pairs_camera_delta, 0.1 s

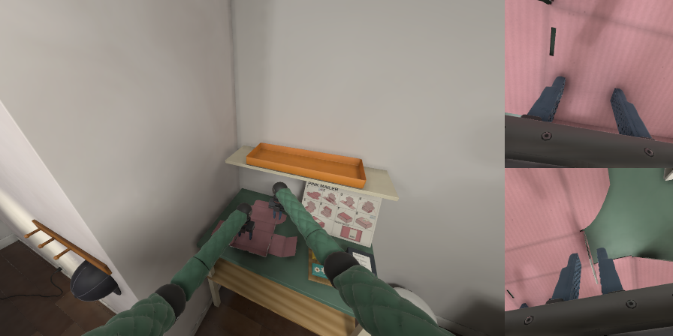R 156 308 1099, -1 89 46, 94 16 -29, 22. L -44 413 1062, 0 86 51, 94 17 -28, 60. Base. Camera 909, 0 -86 -51

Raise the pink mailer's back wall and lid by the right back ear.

R: position x=-1 y=+14 z=+13 rotation rx=-0.1 ry=-0.7 rz=-0.4 | L: position x=-1 y=+12 z=+3 rotation rx=-0.3 ry=+0.5 rz=+0.4 grip=+1 | base forward=+0 left=+0 turn_left=+0.0
